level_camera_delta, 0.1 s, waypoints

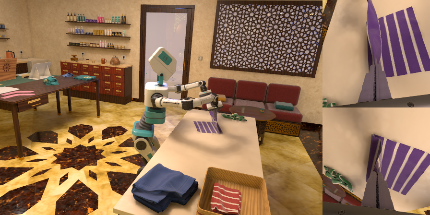R 528 686 2009, 26 81 53, -95 31 -1, 2. L 525 686 2283, 28 82 -49, -95 31 -2, 2. Base. Camera 857, 1 30 95, 100 -5 0

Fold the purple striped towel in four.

R462528498500500509501 L462528499499500504501 B500500500
